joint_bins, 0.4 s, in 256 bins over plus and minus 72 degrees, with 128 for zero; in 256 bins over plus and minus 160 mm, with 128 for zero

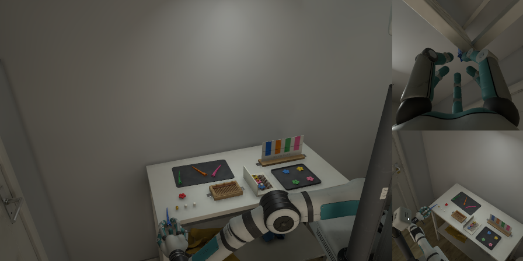R joints -87 89 49 -99 80 61, 340 701 821, 98 18 -2, -18 96 21, 39, tips 0 -27 146, 26 -9 147, 16 22 147, -17 22 147, -26 -9 146. Torso joints 672. Base. Camera -584 620 1733, 89 -5 -46, -7 -100 -4

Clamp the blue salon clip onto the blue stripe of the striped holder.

130 133 121 127 126 126 63 128 128 128 128 128 128 128 128 128 128 128 128 128 128 128 128 128 128 128
